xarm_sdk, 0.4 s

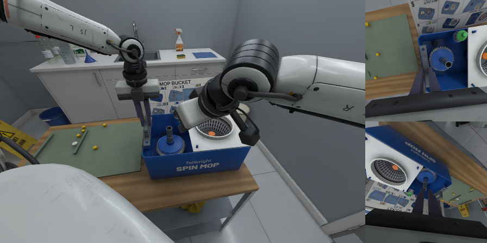R 392 211 292, 23 53 -82, -92 40 0, 12. L 387 389 228, 0 1 -100, 67 -75 0, 15. Base. Head 34 40. Camera 140 48 567, 63 43 -65, 56 -83 0
right.set_servo_cartesian([391.9, 210.7, 292.2, 180.0, 35.0, -113.4])
right.set_gripper_position(83)
left.set_servo_cartesian([387.4, 389.5, 228.4, -179.8, -0.5, 41.8])
left.set_gripper_position(97)
base.move(0.0, 0.0, 0.0)
head.move(34.3, 40.2)

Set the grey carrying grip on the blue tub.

left.set_servo_cartesian([387.3, 389.4, 218.1, -179.8, -0.5, 41.8])
left.set_gripper_position(33)
